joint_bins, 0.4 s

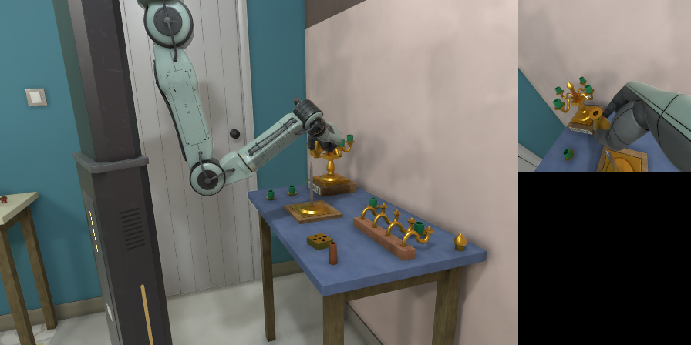R joints 28 3 121 43 -81 21, 583 -36 257, 27 72 -64, 93 -36 0, 14, tips 20 36 148, 20 84 150, 8 54 75, -13 51 68. Torso joints 724. Base. Camera -294 -857 470, 58 78 -25, 80 -60 -5

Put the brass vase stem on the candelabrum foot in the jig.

137 118 139 139 115 119 1 128 128 128 128 128 128 128 128 128 128 128 128 128 128 128 128
